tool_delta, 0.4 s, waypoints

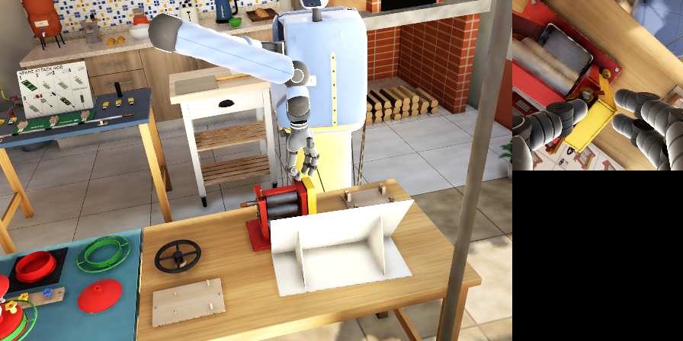R 76 826 1314, 0 100 0, 70 0 71, 28, tips 0 -23 175, 15 28 178, -15 28 178. Base. Camera 1039, -6 52 85, 99 11 0

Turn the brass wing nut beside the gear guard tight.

R531501501500500503509t500490503i500500500m500500500 B500500500
